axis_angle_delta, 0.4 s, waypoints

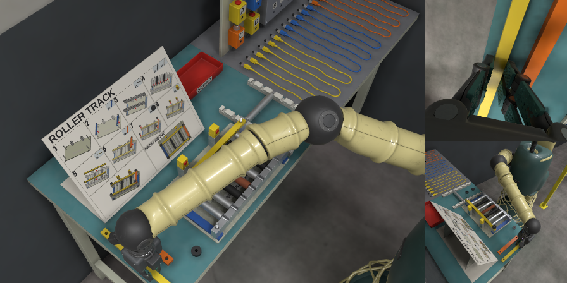R 763 366 13, 0 0 -100, -19 -98 0, 18. Base. Camera 424 652 1151, 27 -51 -82, -88 -47 0

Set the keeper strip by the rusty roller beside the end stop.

position: 0.0 0.0 0.0; gripper: 3.6
base: 0.0 0.0 0.0
